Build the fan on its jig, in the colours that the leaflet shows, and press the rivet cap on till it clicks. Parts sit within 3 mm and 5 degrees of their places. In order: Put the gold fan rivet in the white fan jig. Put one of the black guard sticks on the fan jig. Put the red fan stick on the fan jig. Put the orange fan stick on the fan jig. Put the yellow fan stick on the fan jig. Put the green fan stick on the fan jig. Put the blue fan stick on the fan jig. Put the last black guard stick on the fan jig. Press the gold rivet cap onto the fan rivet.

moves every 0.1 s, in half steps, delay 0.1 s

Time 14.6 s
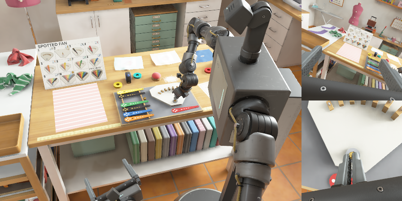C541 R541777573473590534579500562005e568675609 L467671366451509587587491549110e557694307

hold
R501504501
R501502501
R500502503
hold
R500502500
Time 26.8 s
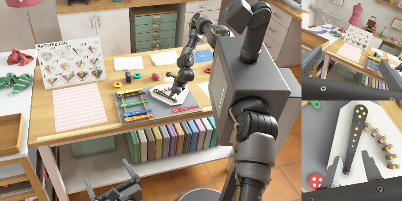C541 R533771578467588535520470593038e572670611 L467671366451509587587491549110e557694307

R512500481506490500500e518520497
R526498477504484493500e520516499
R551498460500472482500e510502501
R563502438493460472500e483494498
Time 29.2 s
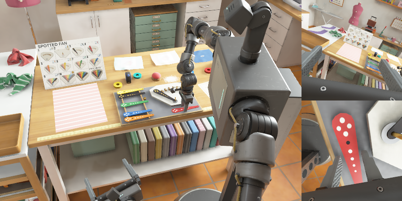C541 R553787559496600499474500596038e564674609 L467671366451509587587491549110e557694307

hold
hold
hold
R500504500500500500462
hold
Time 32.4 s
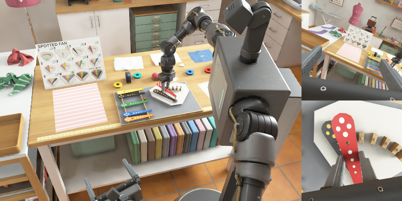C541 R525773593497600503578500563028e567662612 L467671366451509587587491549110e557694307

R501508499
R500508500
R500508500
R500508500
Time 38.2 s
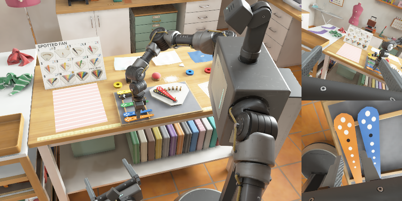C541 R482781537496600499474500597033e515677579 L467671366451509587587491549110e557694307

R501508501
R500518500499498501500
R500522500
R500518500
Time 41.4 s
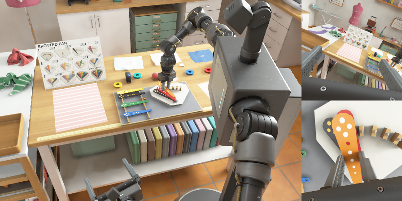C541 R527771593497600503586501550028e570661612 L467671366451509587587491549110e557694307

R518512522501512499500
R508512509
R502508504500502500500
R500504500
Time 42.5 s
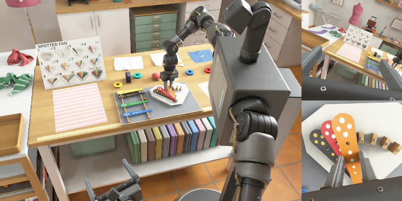C541 R530773596498600504589500545028e571661612 L467671366451509587587491549110e557694307

R500508500
R500508500
R501508499
R500508500
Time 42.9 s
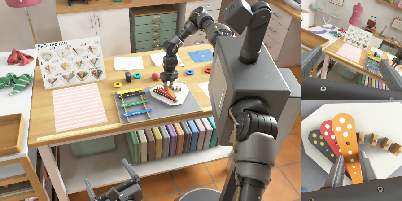C541 R530775595498600504589500546028e570662612 L467671366451509587587491549110e557694307

R500510500
R500514500
R500516500
R500516500
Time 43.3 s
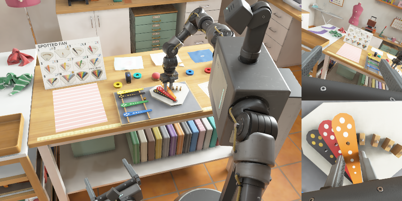C541 R530777595498600504589500546028e569663612 L467671366451509587587491549110e557694307

R500514500
R500514500
hold
hold
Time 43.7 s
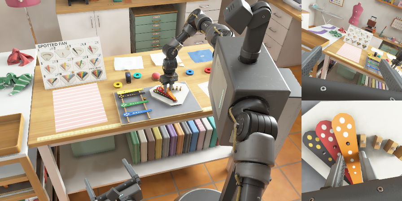C541 R530780595498600504589500546028e568665611 L467671366451509587587491549110e557694307

hold
R500500500500500500510
R500500500500500500506
hold
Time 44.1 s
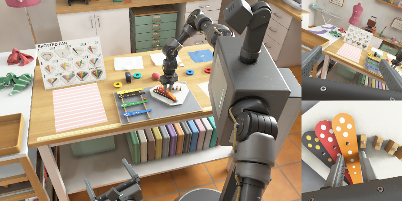C541 R530780595498600504589500546035e568665611 L467671366451509587587491549110e557694307

hold
hold
hold
R500498500500498500500
R500482500500490500500
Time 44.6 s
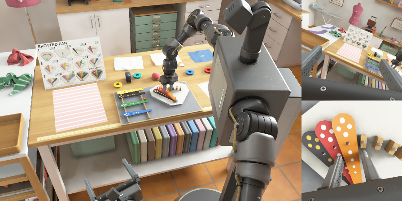C541 R530780595498600504589500546034e568665611 L467671366451509587587491549110e557694307

R497466500503480503500
R479456506515468513500
R457456510528460525500
R427470513537452530500
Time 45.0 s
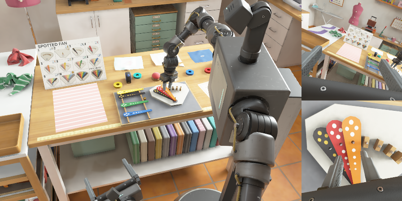C541 R526773596489599512578501563034e572661612 L467671366451509587587491549110e557694307

R402484514543448530500
R382494516544444523500
R369496515543440514500e437526484
R365498514535438499500e421522478
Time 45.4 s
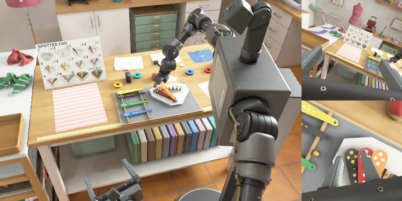C541 R504771599465589530549490586034e564665611 L467671366451509587587491549110e557694307

R362498511527436484500e408516472
R370502508512436471500e400508465
R381504504499440462500e392506456
R400508502486444456500e386504445
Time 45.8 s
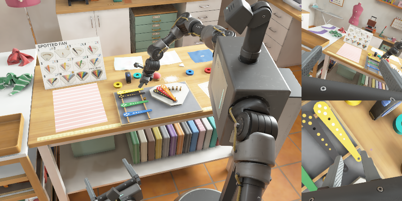C541 R478771601468592525505476597034e545668604 L467671366451509587586491549110e557694307

R419512498479450455500e374508428
R445522496475464459500e382518417
R467534495474482466500e391536403
R483536495480492477500
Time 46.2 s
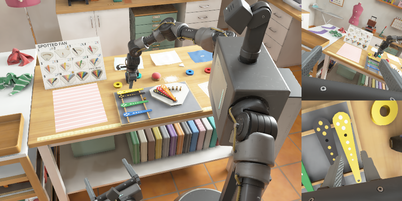C541 R466776601492600503475495597034e522671588 L467671366451509587586491549110e557694307

R490528499
R499520501
R503512503
hold
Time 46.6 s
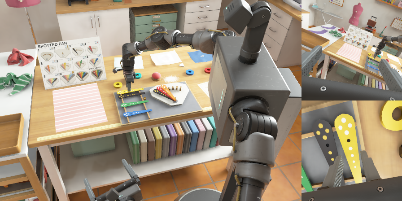C541 R465780600496600499474500596034e516676580 L467671366451509587587491549110e557694307

hold
hold
hold
R500502500
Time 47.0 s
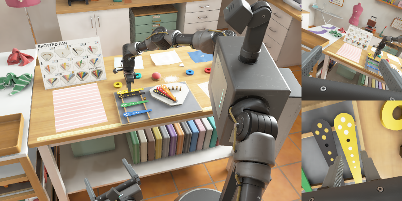C541 R465781600496600499474500597034e516677581 L467671366451509587587491549110e557694307

R500508500
R500516500
R499518499
R499518501
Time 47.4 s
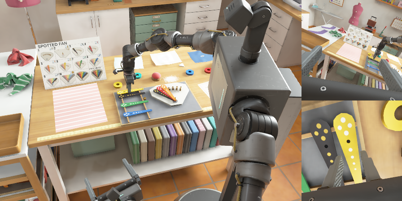C541 R465783600496600499474500597034e516679579 L467671366451509587587491549110e557694307

R500512500
R500508500
hold
hold
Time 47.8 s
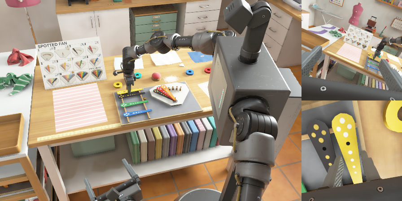C541 R465785600496600499474500597034e515681577 L467671366451509587587491549110e557694307

hold
R500500500500500500466
hold
hold
hold
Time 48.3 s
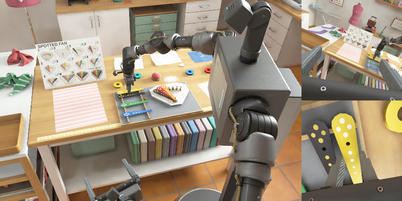C541 R465785600496600499474500597028e515681577 L467671366451509587587491549110e557694307

R500496500500502500500
R500482500500510500500
R503464500500520500500
R514440499500540500500
R533426499499556499500
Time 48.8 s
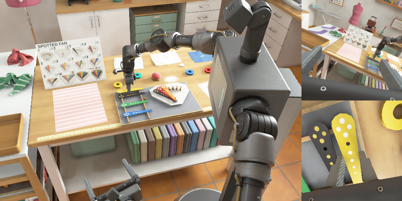C541 R465781600496600499483500599028e518675583 L467671366451509587587491549110e557694307

R571440499499568499500
R607470496499572499500
R632492496500574500500
R636498495499574501500
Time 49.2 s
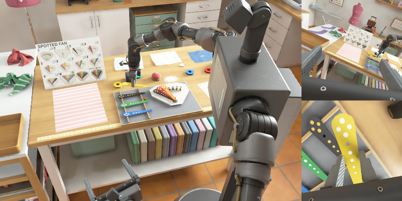C541 R480771600496600502529500596028e538668600 L467671366452509587587491549110e557694307

R640500493499574499500
R638500492499574499500
R633500492499570499500
R624502492499566499500
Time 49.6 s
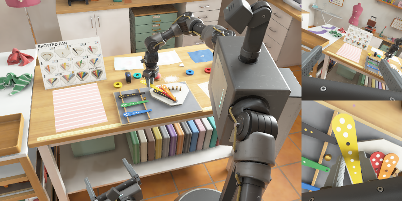C541 R507771599497600504572500570028e560665609 L467671366452509587587491549110e557694307

R610502496499560499500
R593502497499552499500
R575502497500542500500
R556504497500532500500
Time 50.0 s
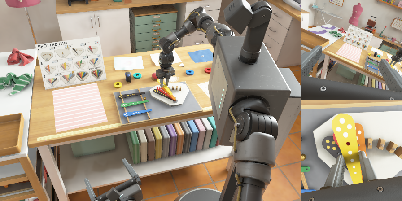C541 R527771598498600504593500537028e573661612 L467671366451509587587491549110e557694307

R537510498500520500500
R520514499
R506512500
hold
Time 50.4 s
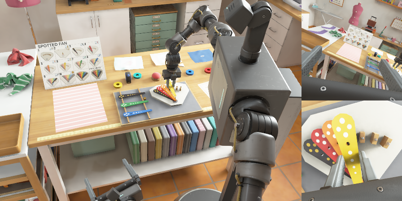C541 R534773597499600504597500526028e575660613 L467671366451509587587491549110e557694307

hold
hold
R501504501
R501506501
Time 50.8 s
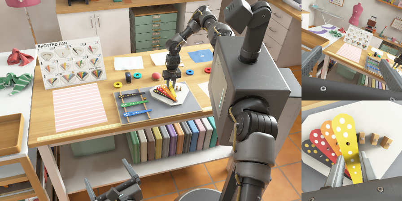C541 R534773597499600504597500526028e575660613 L467671366451509587587491549110e557694307

R503508500
R500508500
R500508500
R500508500
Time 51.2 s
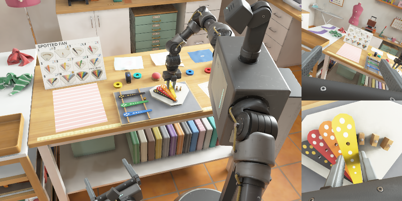C541 R534775598499600504597500526028e574661613 L467671366451509587587491549110e557694307

R501510499
R500512500
R500514500
R500514500
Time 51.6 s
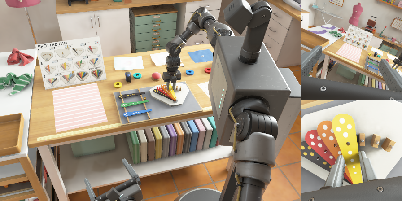C541 R534777597499600504597500526028e573662612 L467671366451509587587491549110e557694307

R500512500
R500512500
hold
hold
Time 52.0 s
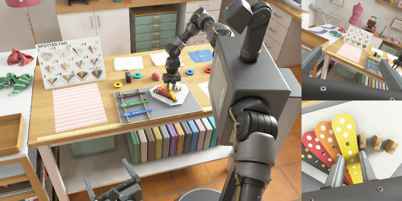C541 R534780597499600504597500526028e572664612 L467671366451509587587491549110e557694307

hold
R500500500500500500510
hold
hold
hold
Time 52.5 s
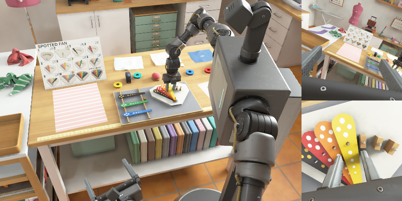C541 R534780597499600504597500526038e572664612 L467671366451509587587491549110e557694307

R500498500500498500500
R500486500500490500500
R497470500501480501500
R483460495511468512500
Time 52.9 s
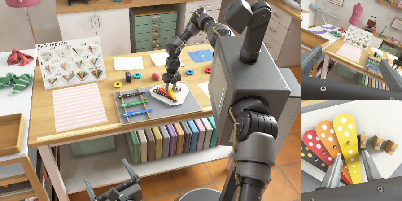C541 R534777597498600505595500532038e573662612 L467671366451509587587491549110e557694307

R464460492523458523500
R439470481533450529500
R419484474537448530500
R404494466540446524500e453534490
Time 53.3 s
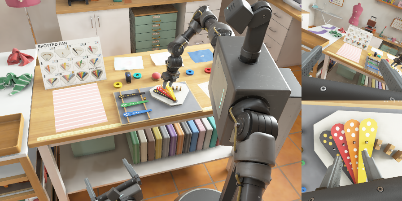C541 R523771594477595520579506561038e574662613 L467671366451509587587491549110e557694307

R399496464541444517500e438536488
R391496457540438509500
R391498454535436499500
R392500450526436486500
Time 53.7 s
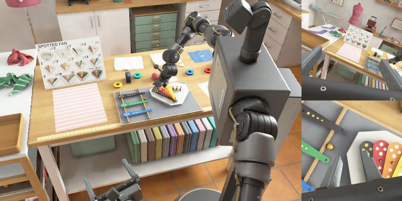C541 R503771586460586531547491588038e560670609 L467671366451509587587491549110e557694307

R392500447517436472500
R399502448506438463500
R409504452497442458500
R425510455489446455500
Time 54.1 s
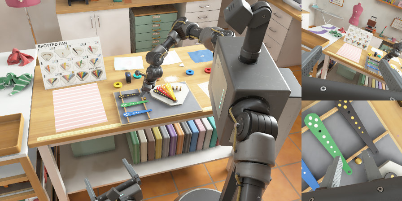C541 R483771576469593521503479598038e541673601 L467671366451509587586491549110e557694307

R438516458482450454500
R460530470476466460500
R476538479477482469500
R491536489485494481500
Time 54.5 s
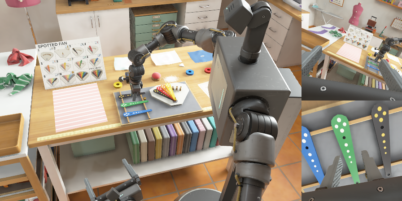C541 R473777570493600501475497597038e526675590 L467671366451509587586491549110e557694307

R497526495
R501516499
R501508501
R501504501
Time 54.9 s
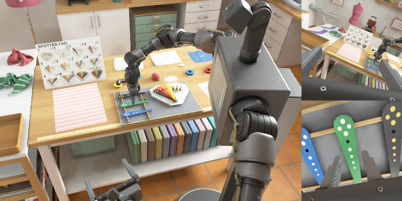C541 R473780569496600499474500597038e523677587 L467671366451509587587491549110e557694307

hold
hold
hold
hold
R501506499
